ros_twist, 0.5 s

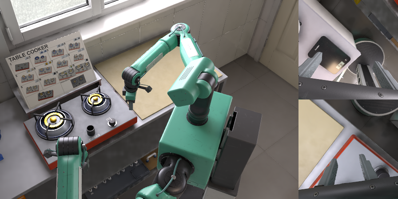R 428 -246 140, 0 0 -100, -28 96 0, 47. L 406 310 322, 0 0 -100, 0 -100 0, 110. Base. Camera -18 764 1428, 22 -63 -75, -93 -36 3

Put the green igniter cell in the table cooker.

right_twist: {linear: {x: -0.120, y: -0.210, z: -0.015}, angular: {x: 0.01, y: 0.00, z: 0.30}}
right_gripper: {position: 0.047}
left_twist: {linear: {x: 0.000, y: -0.001, z: 0.000}, angular: {x: 0.00, y: 0.00, z: 0.00}}
left_gripper: {position: 0.110}
cmd_vel: {linear: {x: 0.000, y: 0.000}, angular: {z: 0.000}}
